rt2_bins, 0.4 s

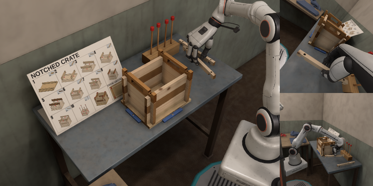R 492 -294 895, 0 0 -100, 54 84 0, 10, tips 22 49 176, 34 80 178, 9 81 177, -14 58 83, -31 58 75. Base. Camera 133 920 1925, 35 -60 -72, -87 -50 0

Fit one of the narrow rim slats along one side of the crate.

0 144 153 205 129 127 57 255 128 128 128 128 128 128 128 128 128 127 130 126 127 129 127 128 128 128
